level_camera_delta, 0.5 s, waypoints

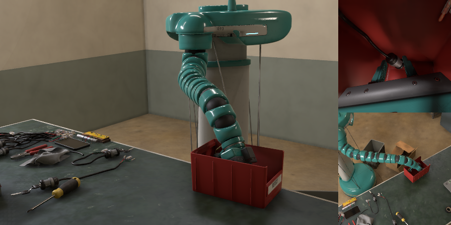R 221 518 1080, 29 77 -57, 65 27 71, 42. Camera 548, -1 25 97, 100 3 0

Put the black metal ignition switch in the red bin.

R500479501499500500508
